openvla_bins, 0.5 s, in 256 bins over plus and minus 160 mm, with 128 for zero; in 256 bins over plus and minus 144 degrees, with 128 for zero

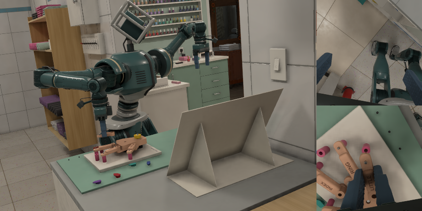R -228 118 1485, 10 97 22, -11 -21 97, 16. L 251 -231 1996, 11 97 22, -58 24 -78, 110. Base. Camera 529, -11 -97 -22

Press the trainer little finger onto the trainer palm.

130 150 133 128 128 128 1 128 128 128 128 128 128 255 128 128 128
